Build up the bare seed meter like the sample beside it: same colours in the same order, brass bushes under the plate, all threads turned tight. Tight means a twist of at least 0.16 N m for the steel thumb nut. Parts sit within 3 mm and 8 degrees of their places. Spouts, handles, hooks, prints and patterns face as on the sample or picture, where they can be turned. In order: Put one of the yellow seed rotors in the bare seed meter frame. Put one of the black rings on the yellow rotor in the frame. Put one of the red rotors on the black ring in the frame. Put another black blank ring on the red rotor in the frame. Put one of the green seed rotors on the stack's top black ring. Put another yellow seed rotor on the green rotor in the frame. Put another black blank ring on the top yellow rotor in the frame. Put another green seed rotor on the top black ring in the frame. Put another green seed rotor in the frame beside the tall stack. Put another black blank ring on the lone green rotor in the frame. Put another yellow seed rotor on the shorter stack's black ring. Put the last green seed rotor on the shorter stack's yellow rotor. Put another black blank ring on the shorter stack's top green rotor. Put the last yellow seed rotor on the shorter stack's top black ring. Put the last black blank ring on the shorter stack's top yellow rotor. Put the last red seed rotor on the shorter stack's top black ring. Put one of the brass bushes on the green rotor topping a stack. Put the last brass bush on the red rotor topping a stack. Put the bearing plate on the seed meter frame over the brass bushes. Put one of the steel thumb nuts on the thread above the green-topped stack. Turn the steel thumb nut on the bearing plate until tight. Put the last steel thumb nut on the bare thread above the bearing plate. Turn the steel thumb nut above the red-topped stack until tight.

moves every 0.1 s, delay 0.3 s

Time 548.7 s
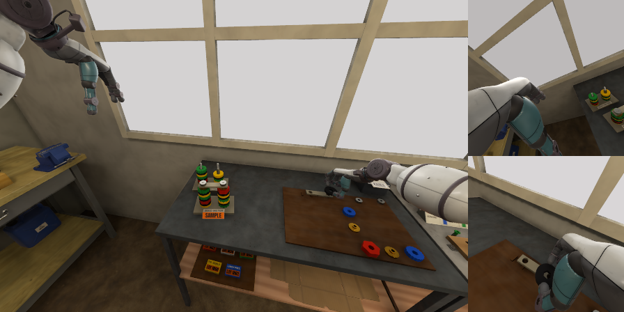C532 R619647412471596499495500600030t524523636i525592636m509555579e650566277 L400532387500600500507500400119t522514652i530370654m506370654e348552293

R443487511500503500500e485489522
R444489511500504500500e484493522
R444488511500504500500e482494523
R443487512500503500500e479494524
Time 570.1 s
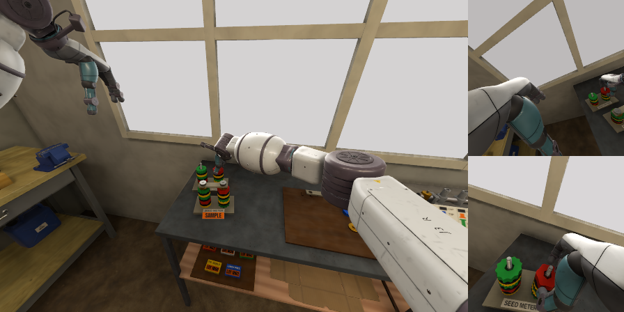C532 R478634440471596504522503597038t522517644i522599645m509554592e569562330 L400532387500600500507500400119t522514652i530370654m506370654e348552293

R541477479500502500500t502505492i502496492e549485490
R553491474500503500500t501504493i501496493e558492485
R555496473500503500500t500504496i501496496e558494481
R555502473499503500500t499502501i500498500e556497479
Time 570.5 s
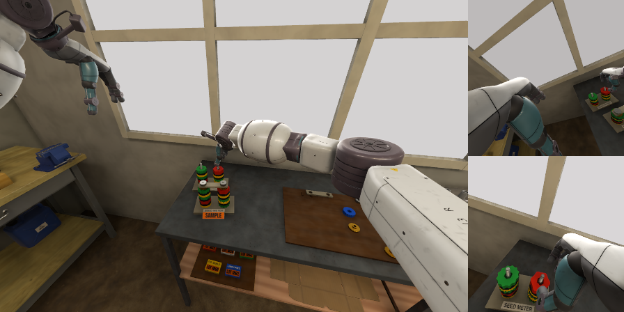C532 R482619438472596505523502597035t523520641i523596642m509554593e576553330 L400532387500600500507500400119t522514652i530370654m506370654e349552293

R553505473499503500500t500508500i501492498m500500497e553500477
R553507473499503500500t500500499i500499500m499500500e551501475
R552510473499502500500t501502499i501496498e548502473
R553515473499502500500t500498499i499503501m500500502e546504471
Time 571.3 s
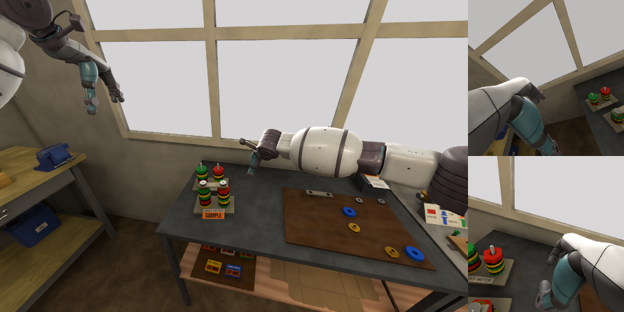C532 R524620417472596508531501595023t524527634i525587634m508554593e619551312 L400532387500600500507500400119t522514652i530370654m506370654e348552293

R551517473500503500500e536505464
R551517473500503500500e534504462
R551516474499503500500e532504462
R551516474499503500500e530503461
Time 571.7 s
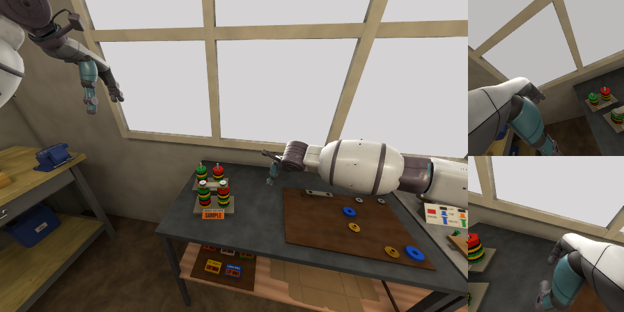C532 R544626406472596509535501594025t524527633i525590635m509554593e635553298 L400532387500600500507500400119t522514652i530370654m506370654e348552293

R551518474500503500500e528504460
R551517475500503500500e526502459
R551516474500503500500e524501459
R551517473500503500500e522502459
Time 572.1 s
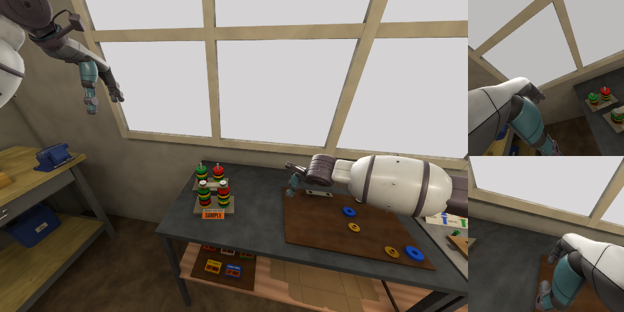C532 R562632396473596510539501592025t524527633i525590635m509554593e648555283 L400532387500600500507500400119t522514652i530370654m506370654e348552293

R551517473500503500500e521501458
R551516474500503500500e518500459
R552516475500503500500e516499460
R551516474500503500500
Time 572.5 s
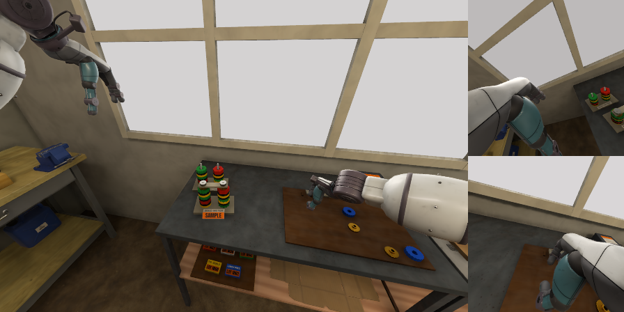C532 R586640385473596512543501590025t524527633i525590635m509554593e658556266 L400532387500600500507500400119t522514652i530370654m506370654e348552293

R551517474500503500500
R547515476500503500500
R543513478500503500500
R531510484
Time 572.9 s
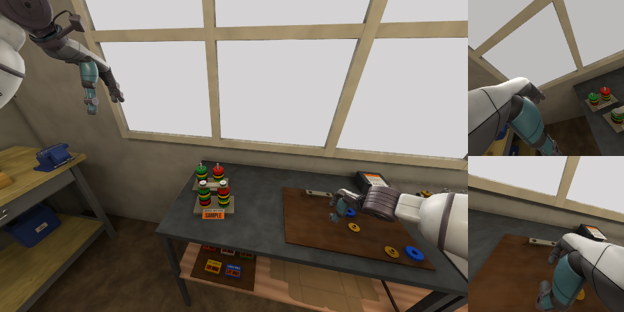C532 R604646375474596513546500589025t524527633i525590635m509554593e665556249 L400532387500600500507500400119t522514652i530370654m506370654e348552293

R520507490
R508503496
R504501499
hold
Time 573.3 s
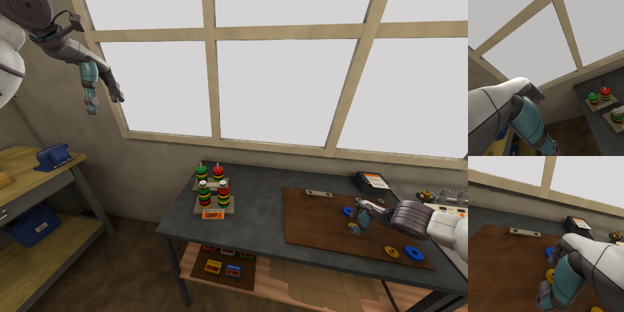C532 R623652365474596515550500587025t524527633i525590635m509554593e668556236 L400532387500600500507500400119t522514652i530370654m506370654e348552293

R500500500
hold
hold
hold
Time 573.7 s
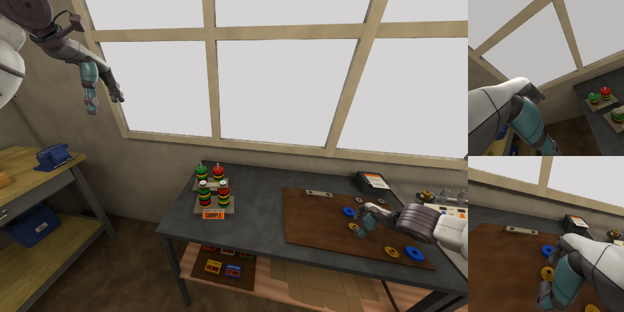C532 R626653364474596515550500587025t524527633i525590635m509554593e669556235 L400532387500600500507500400119t522514652i530370654m506370654e348552293

R504506505
R508512509e498501510
R510516510e497502513
R508515509500501499500
R504515505
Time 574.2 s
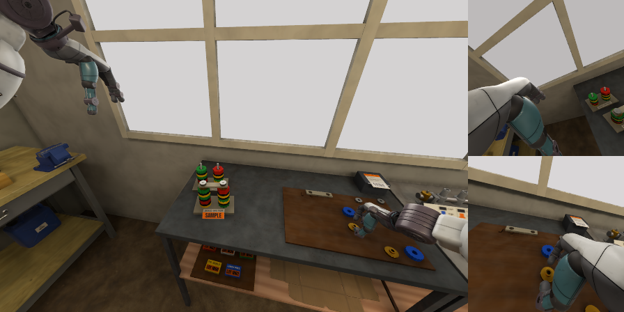C532 R627654365474596515550500587025t524527633i525590635m509554593e669556235 L400532387500600500507500400119t522514652i530370654m506370654e348552294

R502514502
R501508500
R500503500
hold
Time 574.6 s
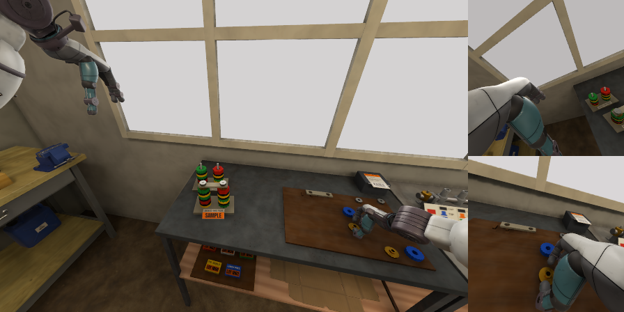C532 R629660368475596514551500586025t524527633i525590635m509554593e667557240 L400532387500600500507500400119t522514652i530370654m506370654e348552293

Rt500502500i500498500
Rt500505500i500495500
hold
Rt500504500i500495500
Rt500501500i500495500
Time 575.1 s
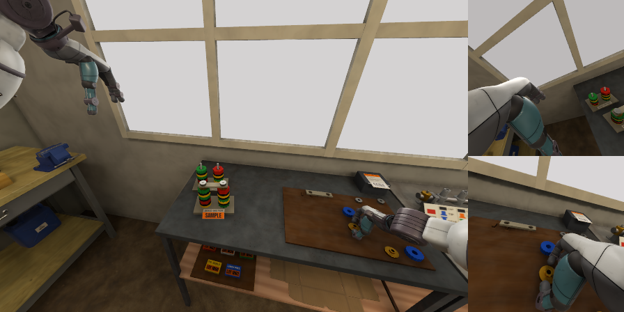C532 R630662368475596515551500586024t524527633i525589635m509554593e667558240 L400532387500600500507500400119t522514652i530370654m506370654e348552293

Rt501500499i501497499
Rt501507497i502491496m500500497
Rt502515494i503485493m500499496
Rt502518493i503483492
Rt501520493i503481492m500500496
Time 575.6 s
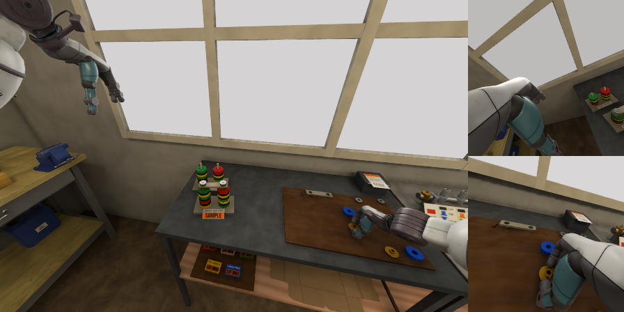C532 R630662368475596515551500586019t524530634i525584636m509554593e667558240 L400532387500600500507500400119t522514652i530370654m506370654e348552293

Rm500500496
Rt501520492m500500496
Ri503481491m500500496
hold
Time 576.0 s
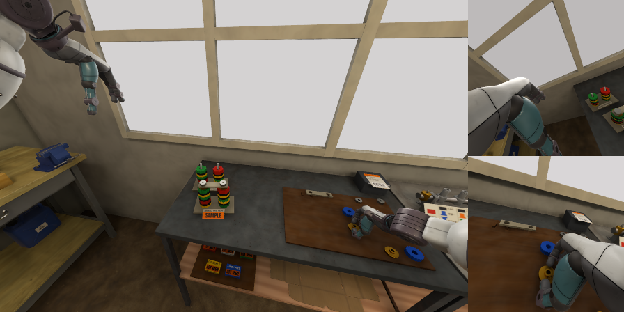C532 R630662368475596515551500586018t525530634i526584635m509553589e667558240 L400532387500600500507500400119t522514652i530370654m506370654e348552293

R500497500m500500496
R499491500
R493482503m500501497
R483475508500499500500
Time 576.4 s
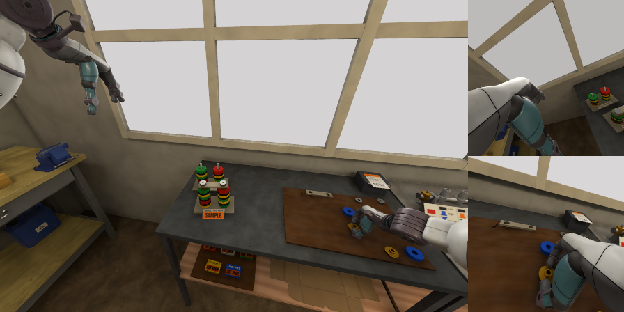C532 R630662368475596515551500586018t524530634i526584636m509554584e667558240 L400532387500600500507500400119t522514652i530370654m506370654e348552293

R469472514500498500500
R458474519500497500500m500501498e494496523
R450479522500496500500e491497531
R448481523500496500500e489498535
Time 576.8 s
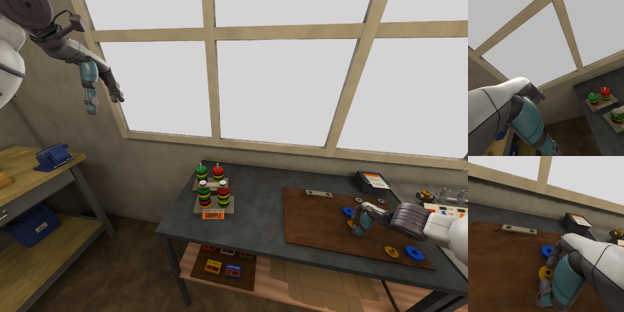C532 R626656369475596515551500586018t524530634i526584636m509555580e667557240 L400532387500600500507500400119t522514652i530370654m506370654e348552293

R447483522499495500500e488500535
R448482522500495500500e486500536
R449481523500496500500e484499537
R448482523500496500500e482498538
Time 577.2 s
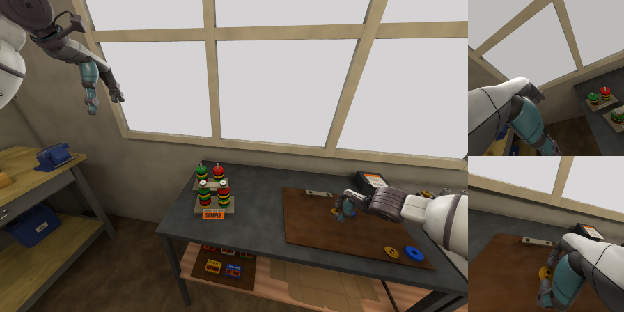C532 R608647378474596513546500589019t524530634i526584636m509555578e664556251 L400532387500600500507500400119t522514652i530370654m506370654e348552293

R448482523500496501500e481498538
R448482523500495500500e479497538
R448483522500495500500e477497538
R448481523501496500500e475496538
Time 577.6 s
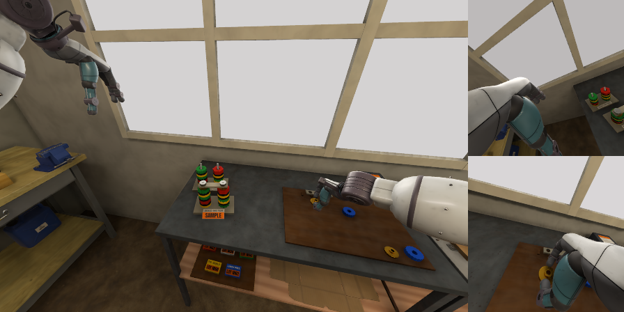C532 R587640387474596511541500591019t524530634i526584636m509555578e658556267 L400532387500600500507500400119t522514652i530370654m506370654e348552293

R448482523501496500500e473496538
R447483522500496500500e471496537
R448481523500496500500e469494536
R448481523500496500500e468493535
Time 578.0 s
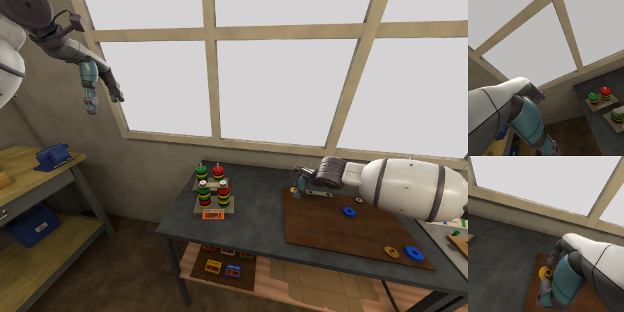C532 R566632396473596510535500594019t524530634i526584636m509555578e649554282 L400532387500600500507500400119t522514652i530370654m506370654e348552293

R448484522500495500500e466495534
R448483522501495500500e465494533
R448481523501496500500e463493531
R448484522501496500500e461495531
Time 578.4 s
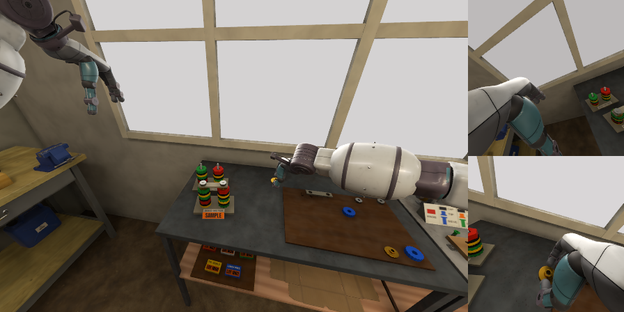C532 R545625405472596508530501596019t524530634i526584636m509555578e636552297 L400532387500600500507500400119t522514652i530370654m506370654e348552293

R447486523500496500500e458496529
R447490523500496500500e456497528
R446492524501496501500e454498526
R446496523501496500500e452501525
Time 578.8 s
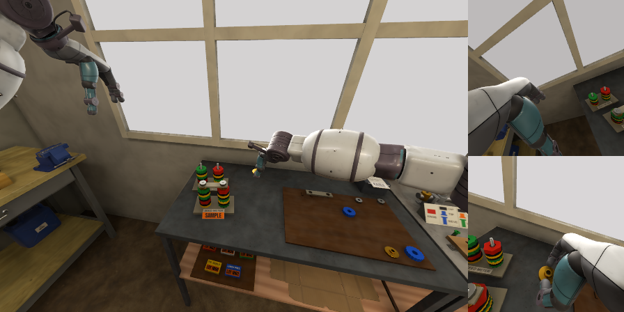C532 R527620413472596506524501597019t524530634i526584636m509555578e621550310 L400532387500600500507500400119t522514652i530370654m506370654e348552293

R446498523501496500500e450503523
R446500523501496500500e448504521
R446503524501496500500e446505518
R446505524501496500500e443508516
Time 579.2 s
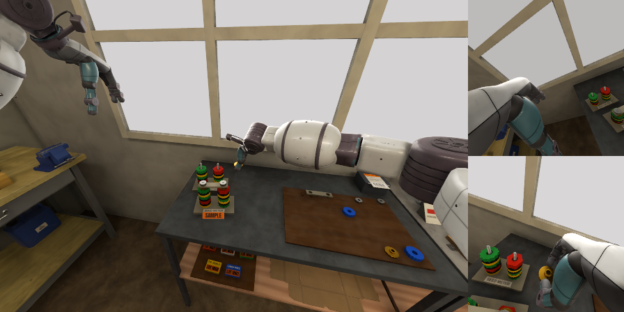C532 R502616424471596504518501598019t524530634i526584636m509555578e603549321 L400532387500600500507500400119t522514652i530370654m506370654e348552293

R449510522501496500500e444511513
R454515520501496500500e447513509
R464516516501497500500e456512506
R476511511e470509503
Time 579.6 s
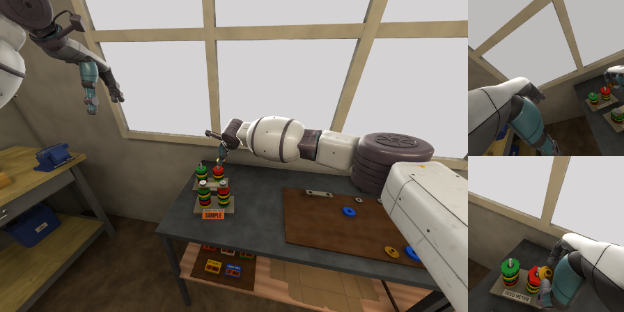C532 R480616433471596503511501599019t524530634i526584636m509555578e580551329 L400532387500600500507500400119t522514652i530370654m506370654e348552293

R488507506e484506501
R496503503501500501500e494503500
hold
hold
